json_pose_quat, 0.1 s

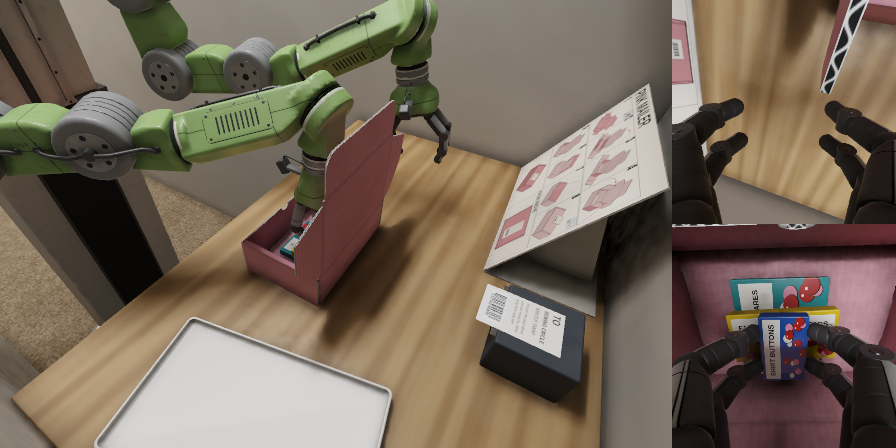R 512 131 854, -1 0 -100, 0 100 0, 39, tips 18 -27 146, 18 28 146, -18 27 146, -18 -28 146. L 601 377 933, 24 4 -97, -96 -15 -24, 73, tips 18 44 146, 18 -45 146, -18 -44 147, -18 44 146. Base. Camera 771 -270 1318, -36 64 -68, 86 51 3
{"right": {"position": [0.512, 0.131, 0.854], "rotation": [0.003, -0.002, -1.000, 0.000], "gripper": 0.039, "thumb": [0.018, -0.027, 0.146], "index": [0.018, 0.028, 0.146], "middle": [-0.018, 0.027, 0.146], "ring": [-0.018, -0.028, 0.146]}, "left": {"position": [0.601, 0.377, 0.933], "rotation": [0.096, -0.754, 0.645, -0.078], "gripper": 0.073, "thumb": [0.018, 0.044, 0.146], "index": [0.018, -0.045, 0.146], "middle": [-0.018, -0.044, 0.147], "ring": [-0.018, 0.044, 0.146]}, "base": [0.000, 0.000, 0.000]}

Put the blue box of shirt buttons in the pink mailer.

{"right": {"position": [0.512, 0.130, 0.854], "gripper": 0.024, "thumb": [0.018, -0.021, 0.145], "index": [0.018, 0.018, 0.144], "middle": [-0.018, 0.017, 0.144], "ring": [-0.018, -0.018, 0.144]}, "left": {"position": [0.600, 0.377, 0.933]}}
